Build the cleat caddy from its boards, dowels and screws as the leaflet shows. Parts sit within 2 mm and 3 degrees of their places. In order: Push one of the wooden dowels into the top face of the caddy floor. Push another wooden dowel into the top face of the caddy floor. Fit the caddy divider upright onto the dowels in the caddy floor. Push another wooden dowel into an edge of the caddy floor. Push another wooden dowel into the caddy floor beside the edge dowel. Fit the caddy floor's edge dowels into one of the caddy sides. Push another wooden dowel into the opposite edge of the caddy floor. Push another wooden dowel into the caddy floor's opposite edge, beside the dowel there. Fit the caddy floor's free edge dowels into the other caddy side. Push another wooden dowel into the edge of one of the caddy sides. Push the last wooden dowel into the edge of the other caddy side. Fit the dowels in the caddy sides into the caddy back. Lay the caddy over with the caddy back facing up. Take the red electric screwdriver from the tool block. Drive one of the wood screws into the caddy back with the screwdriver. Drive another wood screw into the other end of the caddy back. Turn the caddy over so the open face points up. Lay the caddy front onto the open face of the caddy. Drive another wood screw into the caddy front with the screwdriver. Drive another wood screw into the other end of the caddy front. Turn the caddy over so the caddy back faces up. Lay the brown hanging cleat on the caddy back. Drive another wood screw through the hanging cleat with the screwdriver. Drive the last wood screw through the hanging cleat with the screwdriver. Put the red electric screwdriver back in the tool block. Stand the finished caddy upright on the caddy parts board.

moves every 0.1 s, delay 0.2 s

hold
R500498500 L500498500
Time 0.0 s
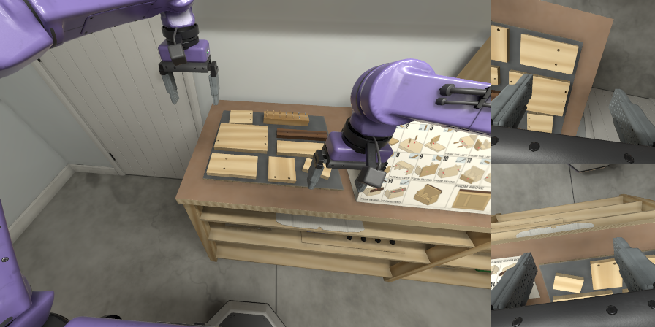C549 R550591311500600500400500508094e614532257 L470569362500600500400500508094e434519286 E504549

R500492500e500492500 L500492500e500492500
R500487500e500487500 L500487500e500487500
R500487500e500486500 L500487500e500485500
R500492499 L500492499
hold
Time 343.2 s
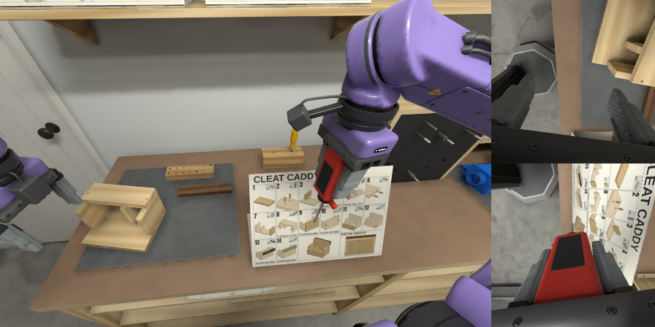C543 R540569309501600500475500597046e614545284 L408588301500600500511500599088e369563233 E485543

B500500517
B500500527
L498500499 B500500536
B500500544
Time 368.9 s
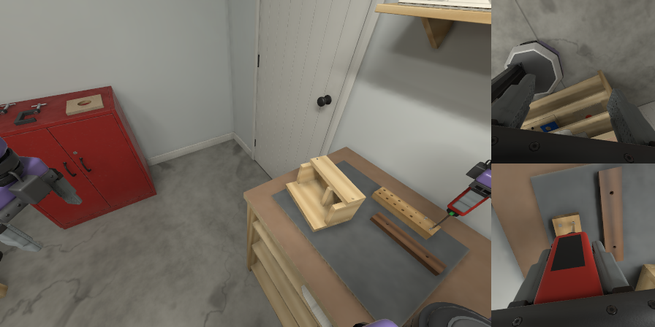C543 R657619331500600500413500451046e631572252 L408587301500600500511500599088e369563233 E485543

hold
hold
hold
hold
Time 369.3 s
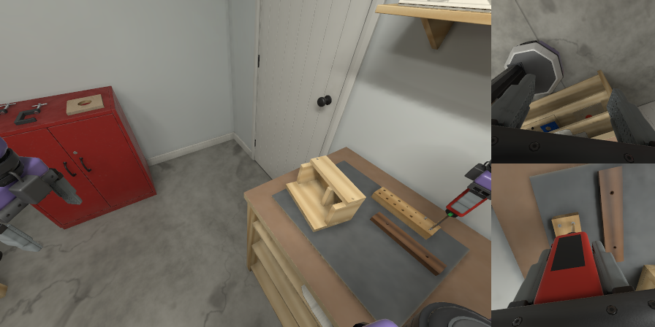C543 R657620331500600500413501451046e631573252 L408588301500600500511500599088e370563233 E485543

hold
hold
hold
hold
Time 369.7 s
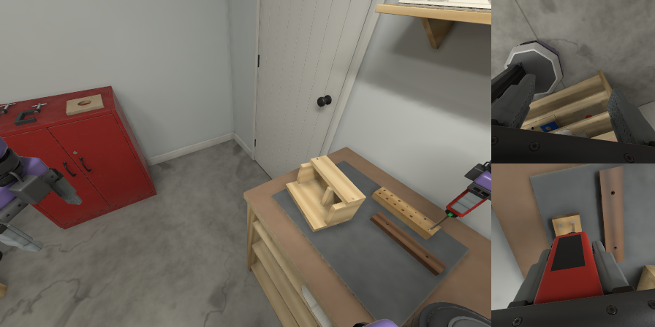C543 R657620331501600500413501451046e631573252 L408588301500600500511500599088e370563233 E485543

hold
hold
hold
hold
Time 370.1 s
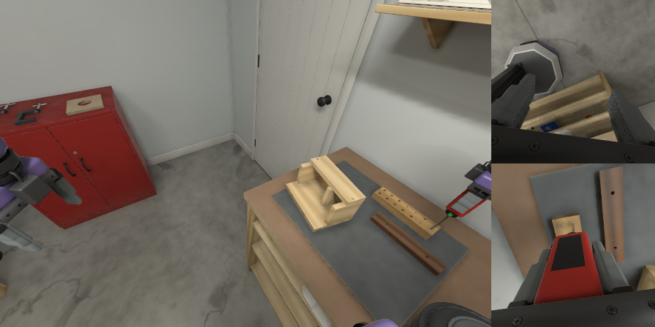C543 R657620331500600500413501451046e631573252 L408588301500600500511500599088e370563233 E485543

hold
hold
hold
hold
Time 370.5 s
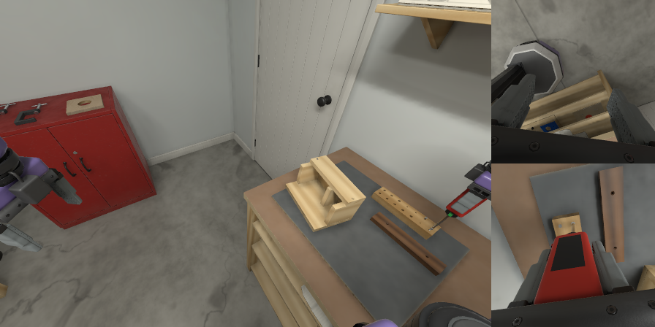C543 R657620331500600500413500451046e631573252 L408588301500600500511500599088e370563233 E485543

hold
hold
hold
hold
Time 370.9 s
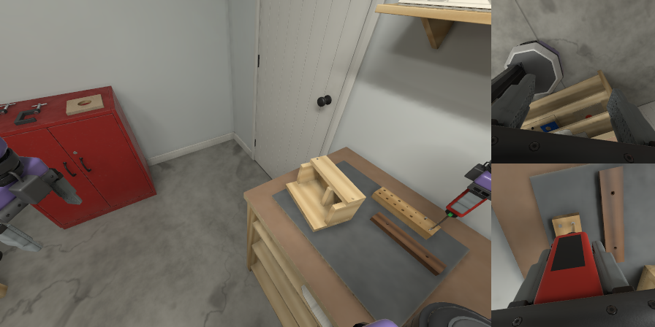C543 R657620331501600500413501451046e631573252 L408588301500600500511500599088e370563233 E485543

hold
hold
hold
hold
